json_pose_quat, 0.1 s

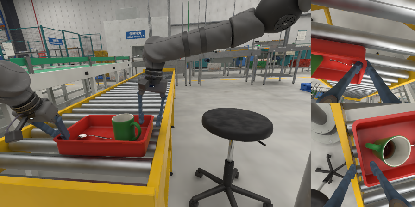R 478 158 72, 5 13 -99, 35 93 14, 46. L 493 469 50, 46 -18 -87, 35 94 0, 3. Camera -43 245 304, 93 -20 -30, -23 -97 -5
{"right": {"position": [0.478, 0.158, 0.072], "rotation": [0.011, 0.179, 0.981, 0.069], "gripper": 0.046}, "left": {"position": [0.493, 0.469, 0.050], "rotation": [0.253, 0.171, 0.951, -0.047], "gripper": 0.003}}

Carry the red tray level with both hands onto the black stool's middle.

{"right": {"position": [0.479, 0.157, 0.051]}, "left": {"position": [0.493, 0.468, 0.051], "rotation": [0.254, 0.173, 0.950, -0.047], "gripper": 0.000}}
